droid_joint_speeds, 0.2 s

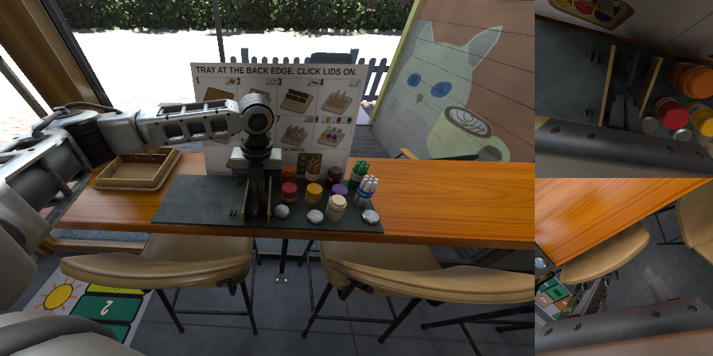R joints 128 70 -117 93 -77 98 20, 422 -416 184, 0 0 -100, 0 -100 0, 70. L joints 79 39 -82 101 82 -93 76, 444 148 39, 0 0 -100, 25 -97 0, 4. Torso joints 479. Base. Head 17 43. Camera 119 24 408, 70 22 -68, 29 -96 0

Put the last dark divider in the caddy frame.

[0.00, 0.00, 0.00, 0.00, 0.00, 0.00, 0.00, 0.36, 0.15, 0.02, 0.12, 0.04, 0.15, -0.18, 0.02, 1.00, 0.000, 0.000, 0.000, 0.00, 0.00, 0.00]
